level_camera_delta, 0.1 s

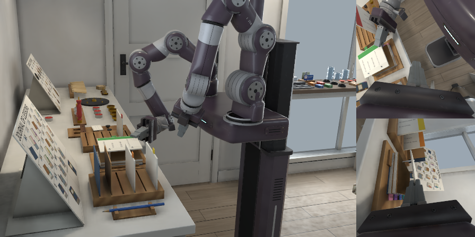R -150 487 1374, -48 5 -88, 2 -100 -6, 3. L 25 420 1253, -18 85 49, 89 36 -28, 0. Base. Camera 1426, 1 28 96, 100 -3 0

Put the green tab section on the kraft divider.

R500504500503500501497 L500500500500500500501 B500500500
